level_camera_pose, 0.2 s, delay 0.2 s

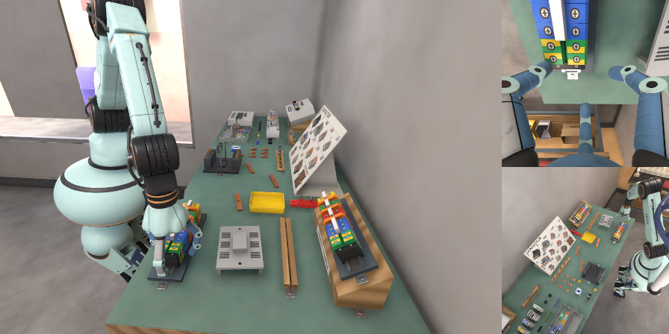R -173 433 414, 1 100 -3, 84 -2 -55, 80, tips 0 -57 146, 38 22 147, -37 21 146. Base. Camera 1328, 1 44 90, 100 -1 0
R457608354501600497584498445080t500500500i500500500m500500500 B500500500

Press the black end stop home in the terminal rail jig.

R459615353507600495582491443063t500538497m501500500
